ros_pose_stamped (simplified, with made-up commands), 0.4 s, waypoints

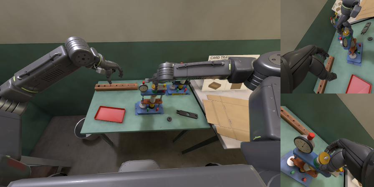R 535 -118 270, 1 0 -100, 100 -1 1, 40, tips 13 12 105, 20 64 105, 5 63 106, -8 34 55, -18 33 50. L 508 105 363, 0 0 -100, -76 65 0, 56, tips 13 -5 105, 20 -73 105, 5 -73 105, -8 -33 55, -18 -33 50. Base. Head -3 50. Camera 131 -4 687, 64 -3 -77, -5 -100 0
right_pose: {position: {x: 0.5352, y: -0.1177, z: 0.2701}, orientation: {x: 0.712, y: 0.702, z: 0.004, w: 0.006}}
right_gripper: {position: 0.0395}
right_thumb: {thumb_x: 0.0127, thumb_y: 0.0118, thumb_z: 0.1048}
right_index: {index_x: 0.0197, index_y: 0.0644, index_z: 0.1055}
right_middle: {middle_x: 0.0050, middle_y: 0.0634, middle_z: 0.1057}
right_ring: {ring_x: -0.0083, ring_y: 0.0335, ring_z: 0.0554}
right_little: {little_x: -0.0183, little_y: 0.0332, little_z: 0.0501}
left_pose: {position: {x: 0.5078, y: 0.1053, z: 0.3627}, orientation: {x: 0.418, y: -0.908, z: 0.001, w: 0.000}}
left_gripper: {position: 0.0555}
left_thumb: {thumb_x: 0.0127, thumb_y: -0.0052, thumb_z: 0.1046}
left_index: {index_x: 0.0198, index_y: -0.0732, index_z: 0.1053}
left_middle: {middle_x: 0.0055, middle_y: -0.0734, middle_z: 0.1052}
left_ring: {ring_x: -0.0079, ring_y: -0.0333, ring_z: 0.0550}
left_little: {little_x: -0.0182, little_y: -0.0326, little_z: 0.0504}
base: {forward: 0.0000, left: 0.0000, turn_left: 0.000}
head: {pan: -0.052, tilt: 0.874}

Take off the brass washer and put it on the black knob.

right_pose: {position: {x: 0.5353, y: -0.1185, z: 0.2693}, orientation: {x: 0.712, y: 0.702, z: 0.006, w: 0.009}}
right_gripper: {position: 0.0218}
right_thumb: {thumb_x: 0.0127, thumb_y: 0.0152, thumb_z: 0.1049}
right_index: {index_x: 0.0198, index_y: 0.0599, index_z: 0.1056}
right_middle: {middle_x: 0.0050, middle_y: 0.0593, middle_z: 0.1051}
right_little: {little_x: -0.0181, little_y: 0.0332, little_z: 0.0497}
left_pose: {position: {x: 0.5075, y: 0.1052, z: 0.3628}, orientation: {x: 0.418, y: -0.908, z: 0.001, w: 0.000}}
left_thumb: {thumb_x: 0.0128, thumb_y: -0.0049, thumb_z: 0.1046}
left_index: {index_x: 0.0198, index_y: -0.0731, index_z: 0.1053}
left_middle: {middle_x: 0.0055, middle_y: -0.0730, middle_z: 0.1053}
left_little: {little_x: -0.0175, little_y: -0.0326, little_z: 0.0503}
base: {forward: 0.0000, left: -0.0001, turn_left: 0.000}
head: {pan: -0.051, tilt: 0.874}
